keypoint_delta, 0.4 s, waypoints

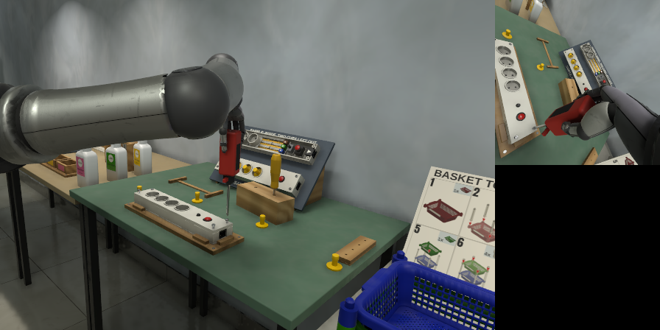R -39 182 852, 0 100 1, 26 -1 97, 37, tips 13 19 104, 18 70 107, 3 67 106, -11 67 102. Base. Camera 433, 1 26 97, 100 -5 0

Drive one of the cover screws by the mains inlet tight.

R501510499504500515496500486t499520494i500499500m501484495r500497500 B500500500
